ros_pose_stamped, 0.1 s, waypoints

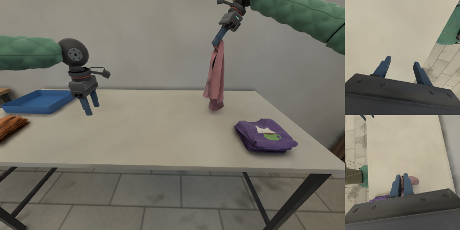R 871 -231 387, -1 53 -85, 100 2 0, 8. L 663 305 164, 0 0 -100, -100 -2 0, 61. Base. Camera 151 -3 442, 85 -3 -53, -4 -100 0
right_pose: {position: {x: 0.8705, y: -0.2311, z: 0.3870}, orientation: {x: -0.674, y: -0.685, z: -0.193, w: 0.198}}
right_gripper: {position: 0.0077}
left_pose: {position: {x: 0.6626, y: 0.3052, z: 0.1642}, orientation: {x: -0.715, y: 0.699, z: -0.002, w: 0.001}}
left_gripper: {position: 0.0607}
base: {forward: 0.0000, left: 0.0000, turn_left: 0.000}

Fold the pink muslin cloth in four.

right_pose: {position: {x: 0.8349, y: -0.1878, z: 0.4314}, orientation: {x: -0.666, y: -0.677, z: -0.220, w: 0.224}}
right_gripper: {position: 0.0057}
left_pose: {position: {x: 0.6624, y: 0.3048, z: 0.1638}, orientation: {x: -0.715, y: 0.699, z: -0.002, w: 0.001}}
base: {forward: 0.0000, left: 0.0002, turn_left: 0.001}
